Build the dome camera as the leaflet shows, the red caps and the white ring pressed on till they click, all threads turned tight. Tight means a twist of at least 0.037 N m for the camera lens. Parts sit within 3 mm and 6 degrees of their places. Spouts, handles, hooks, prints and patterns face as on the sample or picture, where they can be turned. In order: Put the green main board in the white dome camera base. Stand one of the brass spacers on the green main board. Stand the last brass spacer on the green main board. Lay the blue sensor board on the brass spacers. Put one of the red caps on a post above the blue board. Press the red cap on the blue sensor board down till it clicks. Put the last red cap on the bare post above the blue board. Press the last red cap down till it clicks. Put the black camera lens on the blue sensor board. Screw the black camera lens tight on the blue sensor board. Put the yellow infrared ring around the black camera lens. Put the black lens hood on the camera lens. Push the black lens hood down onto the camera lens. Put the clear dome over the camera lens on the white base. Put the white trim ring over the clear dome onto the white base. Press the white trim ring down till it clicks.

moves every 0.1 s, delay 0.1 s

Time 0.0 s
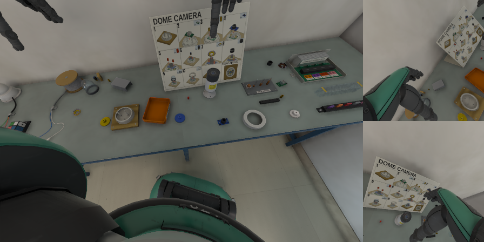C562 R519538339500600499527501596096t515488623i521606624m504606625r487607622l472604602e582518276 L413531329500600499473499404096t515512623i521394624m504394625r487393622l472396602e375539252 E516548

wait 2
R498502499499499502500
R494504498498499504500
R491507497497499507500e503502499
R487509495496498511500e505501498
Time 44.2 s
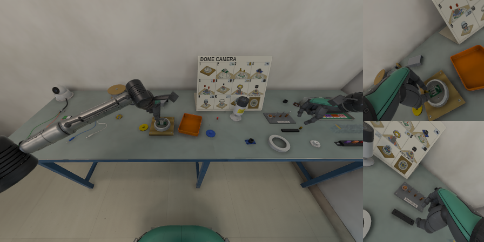C547 R639599345500600500499500600018t515524624i515570626m507543574r490540566l478539559e626542239 L472602347501600495501495400000t515466624i516445625m506456572r490460564l478461558e404560273 E500532

L500505500
L500505500
L499505500
L500505499
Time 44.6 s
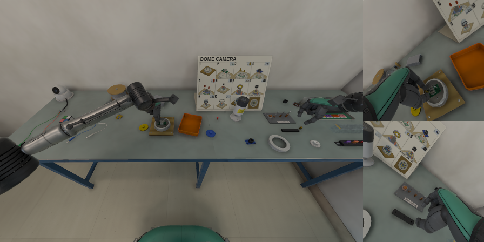C547 R639599345500600500499500600018t515524624i515570626m507543574r490540566l478539559e626542239 L472604347501600495501495400000t515466624i516445625m506456572r490460564l478461558e404561273 E500532

L500504499
L500504500
L500504500
L500503500
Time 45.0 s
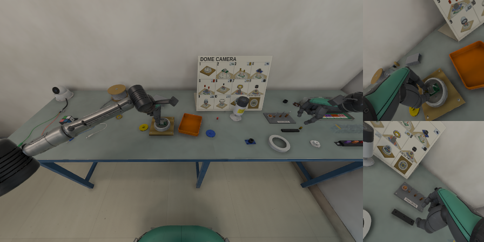C547 R639599345500600500499500600018t515524624i515570626m507543574r490540566l478539559e626542239 L472606347501600495501495400000t515466624i516445625m506456572r490460564l478461558e404562272 E500532

L500502500
hold
L500501500
hold
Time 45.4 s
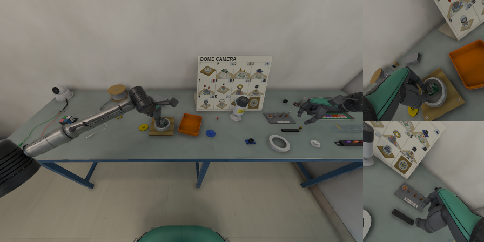C547 R639599345500600500499500600018t515524624i515570626m507543574r490540566l478539559e626542239 L472607347501600495501495400000t515466624i516445625m506456572r490460564l478461558e404562272 E500532

hold
R506502501t500503500i500496500 L500499499i500501500m500500499
R512505502i500497499 Lt500499500
R517508502t500506499i501493499m500500498r500500498l500500498 L500499500t500501500i500499500m500500501
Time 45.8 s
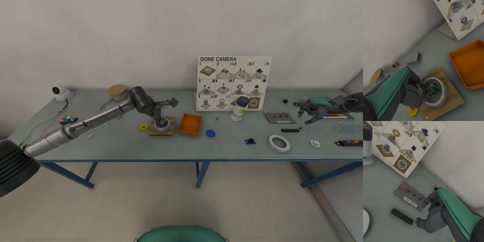C547 R641600345500600500500500600015t515526624i515568626m507543574r490540566l478539559e625543240 L472607347501600495501495400000t515466624i516445626m506456572r490460564l478461558e404562272 E500532

R520510502t500503500i500497500m500500501r500500501l501500500 L500498500t500502500m500500501e500495501
R518508501500500499500t500503499i500496499m500501500r500500499 L500492500t500502500i500498500
R512505501t499500500i499500500m500500501r500500501 L499484500t500503500i500497500
Rt500502500i500498500 L498478499t500506500i499492500
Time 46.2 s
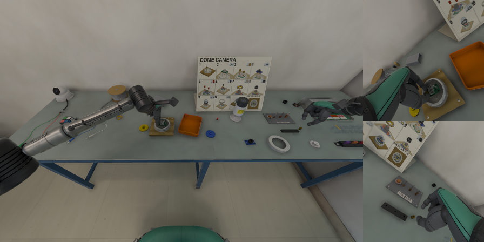C547 R648605346500600500499500600009t515530624i515563625m507544574r490540565l479539559e623546244 L472604347501600495501495400004t515468625i516443626m506456573r490460564l478461558e404560273 E500532

Rt500504499i501496499m500500497r500501498l500500498 L495473500500499500500t500507500i499490500m500500501r500500501l500500501
Rt500501500i501500500m499500500r500500501l500500501 L484471499500496500500t500504500r500500502
Rt500499501i500502501r500500501l500500501 L473470498500494500500l500500502
Ri499503501m500500502 L463471497500492500500
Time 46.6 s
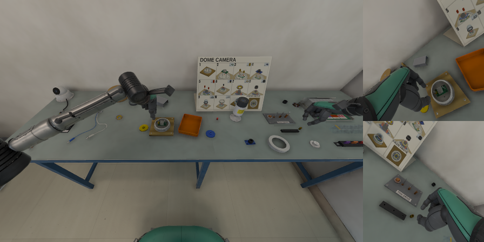C547 R649605346500600500499500600007t515531624i516563625m506543573r490540566l479539560e623546244 L466592347501600496507496400014t514474625i515434626m506456574r490460566l478461559e400556272 E500532

L458473497501491501500m500501501
L456476497501490501500e478485485
L455478497501490500500e479484484
L455478497500490500500
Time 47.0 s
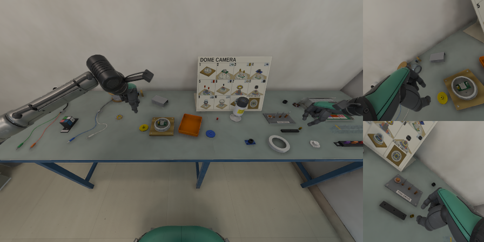C547 R649605346500600500499500600009t515530625i515564625m507543574r490540566l479539560e623546244 L447582346501600497521497402014t515474625i515433626m506457575r490460566l478461560e390550265 E500532

L455478497500490501500
L455478497501489501500
L455478497501489500500
L455478497501490500500
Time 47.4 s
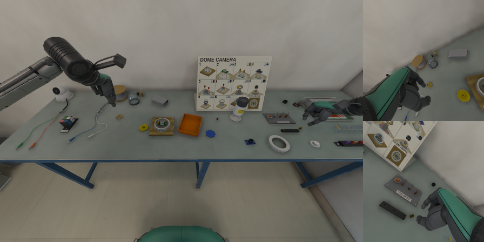C547 R649604346500600500499500600009t515530625i515564625m507543574r490540566l479539560e623546244 L428572344501600499536499407014t515474625i515433626m506457575r490460566l478461560e384545257 E500532

L455478496500491501500
L458479497500492501500
L463482497501493501500
L471486498501495501500
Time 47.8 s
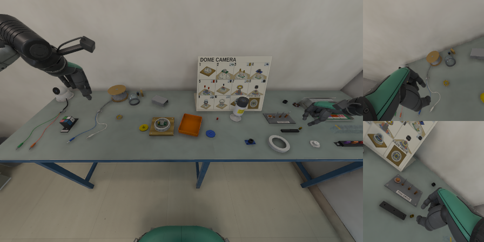C547 R649604346500600500499500600009t515530625i515564625m507543574r490540566l479539560e623546244 L410564343500600500547500412014t515474625i515433626m506457575r490460566l478461560e380541251 E500532

L481491499e496491494
L491495499500499500500e498494497
hold
hold
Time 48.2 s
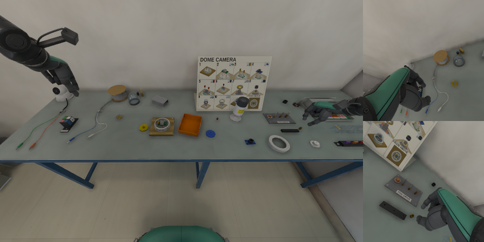C547 R649604346500600500499500600009t515530625i515564625m507543574r490540566l479539560e623546244 L404561343500600500550500413014t515474625i515433626m506457575r490460566l478461560e378539249 E500532

hold
hold
R500501499 L500500500
R499503498
R498504497
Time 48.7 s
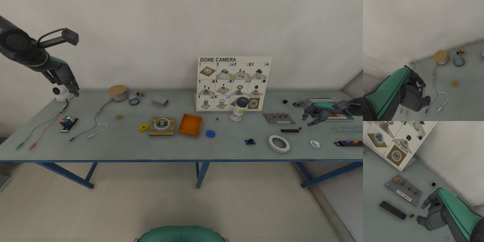C547 R649605346500600500499500600009t515530625i515564625m507543574r490540566l479539560e624546243 L405561343500600500549500413014t515474625i515433626m506457575r490460566l478461560e378539249 E500532

R498504497
R498504498
R498505498
R499505499
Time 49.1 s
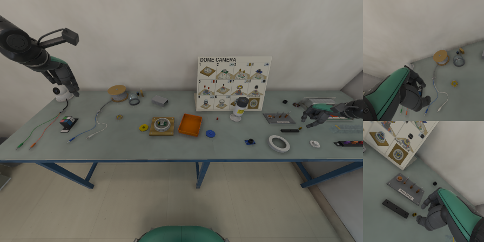C547 R648607345500600500499500600009t515530625i515564625m507543574r490540566l479539560e624546242 L405561343500600500549500413014t515474625i515433626m506457575r490460566l478461560e378539249 E500532

R499505499
R499505499
R499505499
R500505500
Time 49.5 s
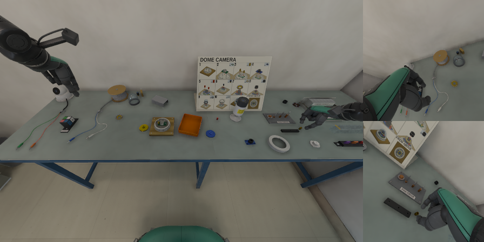C547 R648610344500600500499500600009t515530625i515564625m507543574r490540566l479539560e624547242 L405561343500600500549500413014t515474625i515433626m506457575r490460566l478461560e378539249 E500532

R500505500
R500505500
R500505500
R500505500
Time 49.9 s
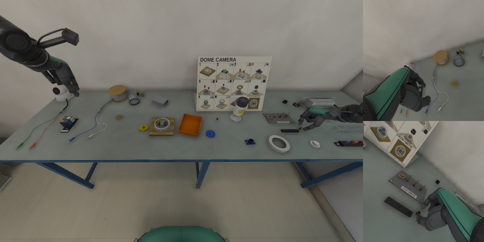C547 R648612344500600500499500600009t515530625i515564625m507543574r490540566l479539560e623548243 L405561343500600500549500413014t515474625i515433626m506457575r490460566l478461560e378539249 E500532

R500505500
R500505500
R500504500
R500503500
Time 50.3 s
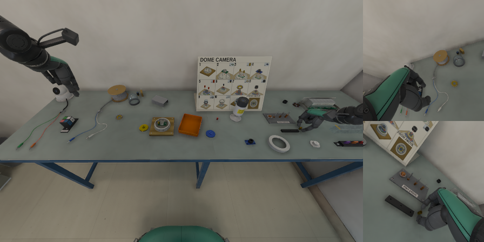C547 R648614344500600500499500600009t515530625i515564625m507543574r490540566l479539560e623549243 L405561343500600500549500413014t515474625i515433626m506457575r490460566l478461560e378539249 E500532

hold
R500500500
Rt500500499
hold
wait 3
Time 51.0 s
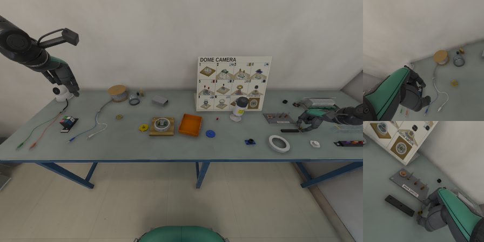C547 R648615345500600500499500600009t515530624i515564625m507543574r490540566l479539560e623549243 L405561343500600500549500413014t515474625i515433626m506457575r490460566l478461560e378539249 E500532

R500499499i500499500
Rt500503500i501496500
R500499499
Ri500495500
Rt500503500i500496500
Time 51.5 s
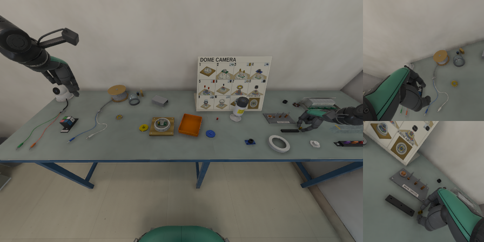C547 R648614344500600500499500600005t515532624i516560625m507543574r490540566l479539560e623549243 L405561343500600500549500413014t515474625i515433626m506457575r490460566l478461560e378539249 E500532

Ri500496500
Rt500503500i501495500
Rt500503500i501495500
Ri500495500
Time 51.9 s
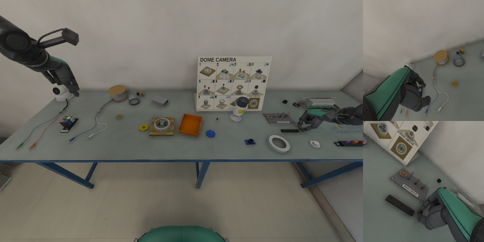C547 R648614344500600500499500600000t515535624i516556626m507543574r490540566l479539560e623549243 L405561343500600500549500413014t515474625i515433626m506457575r490460566l478461560e378539249 E500532

Rt500501500i500498499r500500499l500500499
Rm500500499r500500498l500500498
Rm500500498
Rr500500498
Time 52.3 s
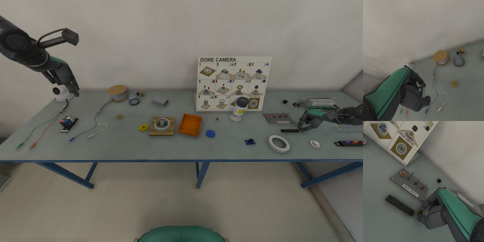C547 R648614344500600500499500600000t515534624i516555625m507543573r490540565l479539558e623549243 L405561343500600500549500413014t515474625i515433626m506457575r490460566l478461560e378539249 E500532

hold
R500494500
R499486500
R499473500
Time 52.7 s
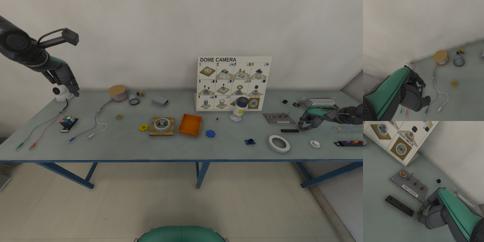C547 R647612344500600500499500600000t515534624i516555625m507543572r490540564l479539558e623548242 L404561343500600500549500413014t515474625i515433626m506457575r490460566l478461560e378539249 E500532

R497462499
R493454499
R487451499
R478455500
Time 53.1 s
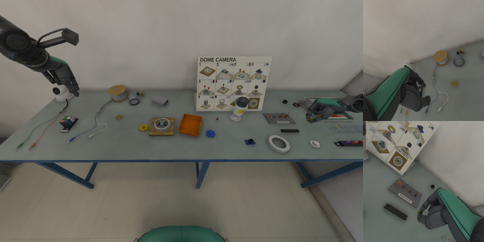C547 R644594344501600500499500600000t515534624i516555625m507543572r490540564l479539558e626542239 L404561343500600500549500413014t515474625i515433626m506457575r490460566l478461560e378539249 E500532

R467463501t500503499m500500499l500500499
R458474501
R452486500
R448495501
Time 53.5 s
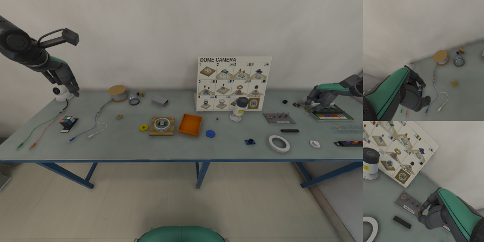C547 R627582345501600500500500600000t515535624i516556625m507544571r490540564l478539557e627538236 L405561343500600500549500413014t515474625i515433626m506457575r490460566l478461560e378539249 E500532

R447500501
R447501501
R447501501
R447500501e496506512
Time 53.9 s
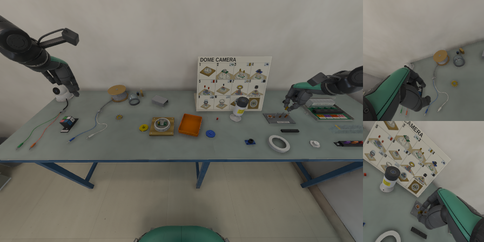C547 R604582345501600500500500600000t515535624i516556625m507543571r490540564l478539557e626540239 L405561343500600500549500413014t515474625i515433626m506457575r490460566l478461560e378539249 E500532

R447500501500499501500
R448499502
R448501501
R447501501
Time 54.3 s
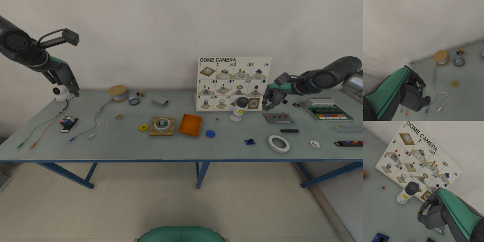C547 R582582345500600500499500600000t515535624i516556625m507543571r490540564l478539557e623545247 L405561343500600500549500413014t515474625i515433626m506457575r490460566l478461560e378539249 E500532

R447501501
R448500501
R448500501e480510529
R447500501e478509530
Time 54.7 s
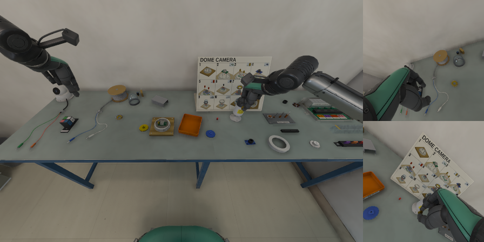C547 R559583346500600500499500600000t515535624i516556625m507543571r490540564l478539557e615551259 L405561343500600500549500413014t515474625i515433626m506457575r490460566l478461560e378539249 E500532

R447500501e474510530
R447501501e471510529
R448500501e469508529
R448501501e467507528
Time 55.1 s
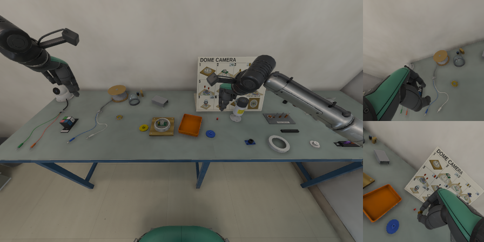C547 R536583346500600500499500600000t515535624i516556625m507543571r490540564l478539557e603555271 L404561343500600500550500413014t515474625i515433626m506457575r490460566l478461560e378539249 E500532

R448501501e464506526
R447499501e462503524
R447500500
R448501500
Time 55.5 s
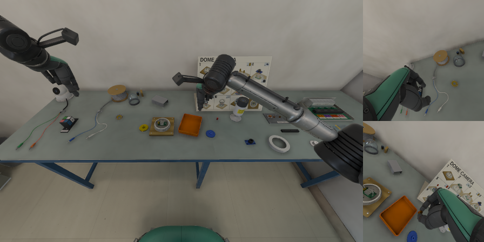C547 R513583347500600500499500600000t515535624i516556625m507543571r490540564l478539557e586556282 L405561343500600500549500413014t515474625i515433626m506457575r490460566l478461560e378539249 E500532

R448501501
R448504501
R449509501e457498511
R456518501e463501506
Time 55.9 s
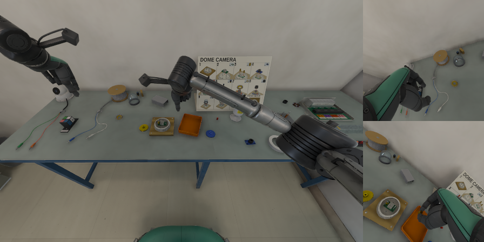C547 R491586347500600499499501600000t515535624i516556625m507543571r490540564l478539557e567556288 L405561343500600500549500413014t515474625i515433626m506457575r490460566l478461560e378539249 E500532

R466528501e472507501
R478531500
R490525500
R498515500
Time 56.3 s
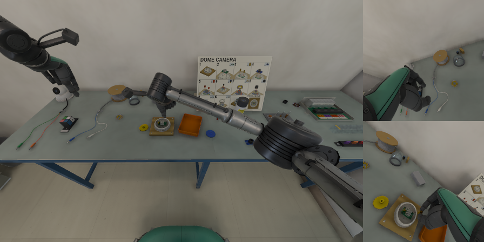C547 R480597347500600500499500600000t515535624i516556625m507543571r490540564l478539557e558560288 L405561343500600500549500413014t515474625i515433626m506457575r490460566l478461560e379539249 E500532

R501506500
R501501500
hold
hold
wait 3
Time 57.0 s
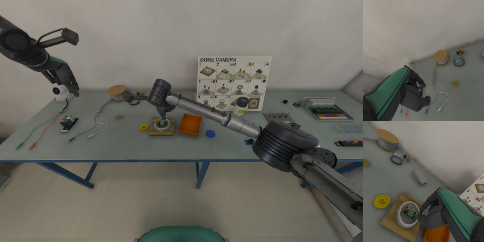C547 R480599347500600500499500600000t515535624i516556625m507543571r490540564l478539557e558560287 L405561343500600500549500413014t515474625i515433626m506457575r490460566l478461560e378539249 E500532

R500501500
R500503500
R500505500499500501500
R501505501
R501503501
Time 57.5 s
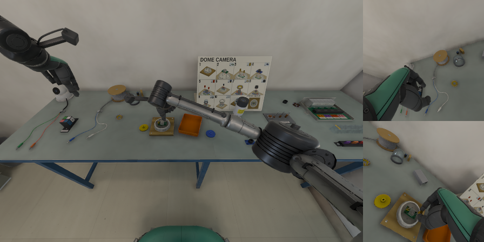C547 R480601348499600499499501600000t515535624i516556625m507543571r490540564l478539557e558561287 L405561343500600500549500413014t515474625i515433626m506457575r490460566l478461560e378539249 E500532

R500502500
R500502499
R500502499
R500502500
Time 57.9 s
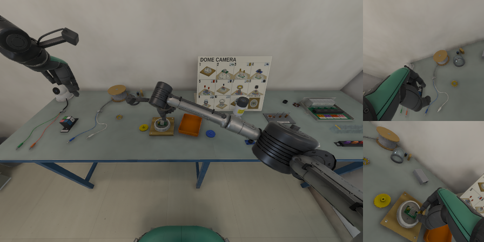C547 R480602347499600499499501600000t515535624i516556625m507543571r490540564l478539557e558562287 L405561343500600500549500413014t515474625i515433626m506457575r490460566l478461560e378539249 E500532

R500502500
R500503500
R500504500
R500505500
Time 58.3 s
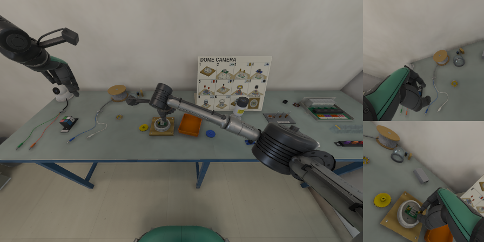C547 R480603348499600499499501600000t515535624i516556625m507543571r490540564l478539557e558562286 L405561343500600500549500413014t515474625i515433626m506457575r490460566l478461560e378539249 E500532

R500504500
R500504500
R500504500
R500505499
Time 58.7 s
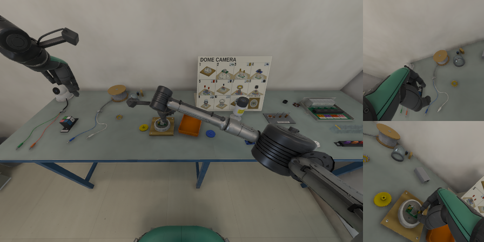C547 R480605348499600499499501600000t515535624i516556625m507543571r490540564l478539557e558563286 L405561343500600500549500413014t515474625i515433626m506457575r490460566l478461560e378539249 E500532

R500505499
R500505500
R500504500
R500503500
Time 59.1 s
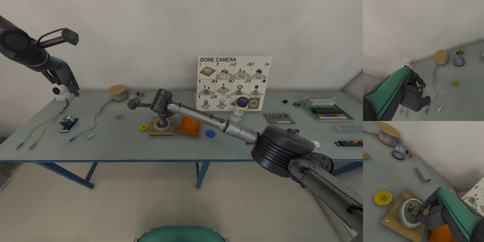C547 R480607348499600499499501600000t515535624i516556625m507543571r490540564l478539557e558564286 L405561343500600500549500413014t515474625i515433626m506457575r490460566l478461560e378539249 E500532

R500502500
hold
R500501499
hold
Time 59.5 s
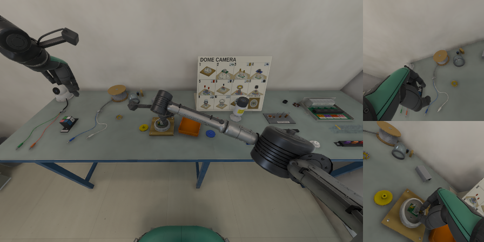C547 R480608348499600499499501600000t515535624i516556625m507543571r490540564l478539557e558564285 L405561343500600500549500413014t515474625i515433626m506457575r490460566l478461560e378539249 E500532

R501500500
R500500500
hold
hold
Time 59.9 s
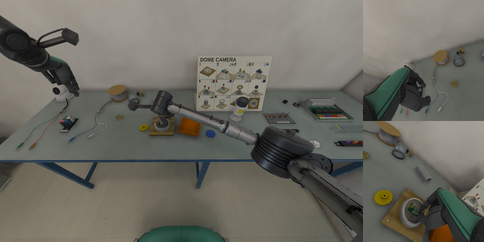C547 R480608348499600499499501600000t515535624i516556626m507543571r490540564l478539557e558564285 L405561343500600500549500413014t515474625i515433626m506457575r490460566l478461560e378539249 E500532

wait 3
R500499500t500501500i500499500
Rt501500500i500499500
R501498500t500499500i500501500
R501497500t500498500i500502500
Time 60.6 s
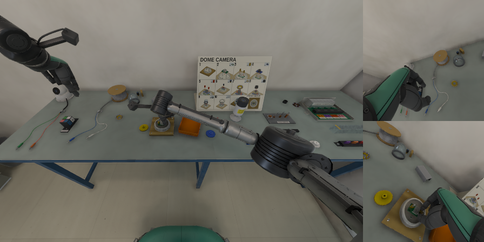C547 R480608348499600499499501600000t515535624i516556626m507543571r490540564l478539557e558564286 L405561343500600500549500413014t515474625i515433626m506457575r490460566l478461560e378539249 E500532

R500491500t500497500i500503500
R500484499t500497500i500503500
R503478498t500491500i499510500m500500501r500500501l500500501
R510476497t500491500i499511500m500500502r500500502l500500502
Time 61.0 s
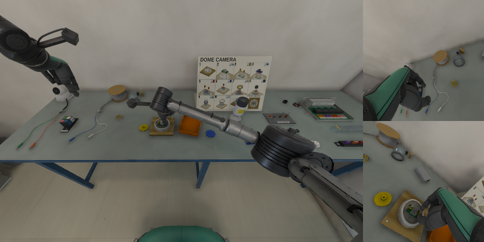C547 R480603347499600499499501600005t515532624i516559626m507543571r490540564l478539557e559563286 L405561343500600500549500413014t515474625i515433626m506457575r490460566l478461560e378539249 E500532

R525480495t500493500
R539487491m500500502
R547495489500499500500e546501490
R549500488e548500486
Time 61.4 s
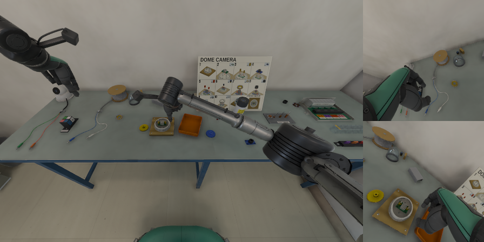C547 R493596345499600500499500600018t515524624i515569626m507543574r490540565l478539559e573562284 L405561343500600500549500413014t515474625i515433626m506457575r490460566l478461560e379539249 E500532

R550503488
R550503488499499499500
R549503488499498499500
R549503488500498500500l501500501
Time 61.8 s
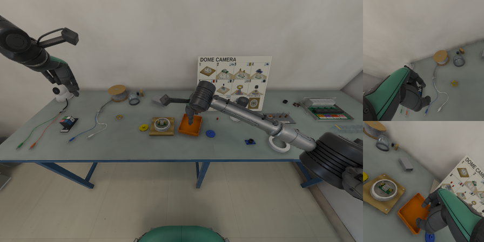C547 R514597340500600500497500600018t515523624i515570626m507543574r490540566l478539559e593562275 L405561343500600500549500413014t515474625i515433626m506457575r490460566l478461560e378539249 E500532

R550503488e542490470
R550503488500499500500
R549503488
R549503489500499499500
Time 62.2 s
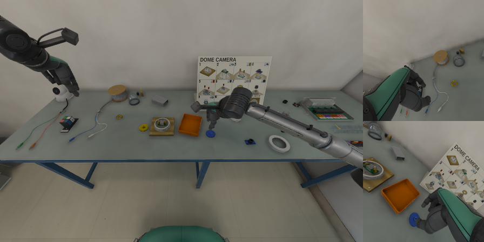C547 R536598335499600500495500600018t515523624i515570626m507543574r490540566l479539560e610558261 L404561343500600500549500413014t515474625i515433626m506457575r490460566l478461560e378539249 E500532

R549503489500498499500
R549503488
R549503488
R549503489500499500500
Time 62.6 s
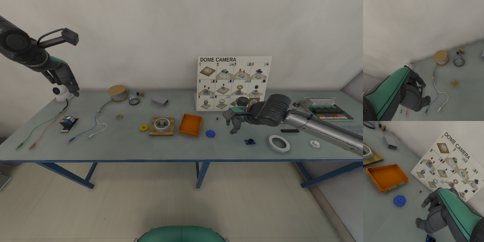C547 R557600330500600501493499600018t515523624i515570626m507543574r490540566l479539560e623549244 L405561343500600500549500413014t515474625i515433626m506457575r490460566l478461560e378539249 E500532

R546505489
R541507490
R530508493
R518508496
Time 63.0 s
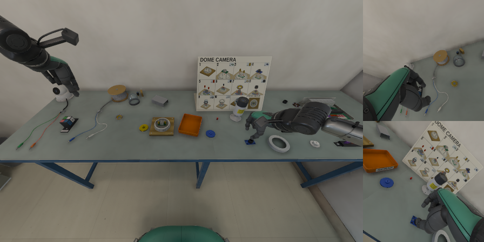C547 R576602326500600501492499600018t515523624i515570626m507543574r490540566l479539560e628539232 L404561343500600500549500413014t515474625i515433626m506457575r490460566l478461560e378539249 E500532

R508505498
hold
R500500500
hold
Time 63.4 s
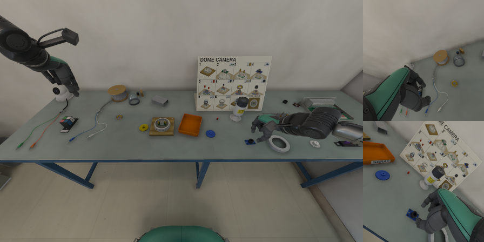C547 R579604325500600500492500600018t515523624i515570626m507543574r490540566l479539560e628538231 L405561343500600500549500413014t515474625i515433626m506457575r490460566l478461560e378539249 E500532

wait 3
R499506500
R498514500499499500500
R498518500
R500517500500500500500
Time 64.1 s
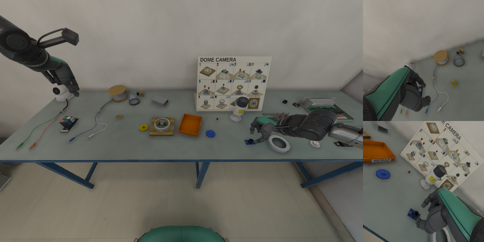C547 R578608325500600500491500600018t515523624i515570626m507543574r490540566l479539560e627540232 L405561343500600500549500413014t515474625i515433626m506457575r490460566l478461560e378539249 E500532

R500515500
R500511500
R500506500
hold
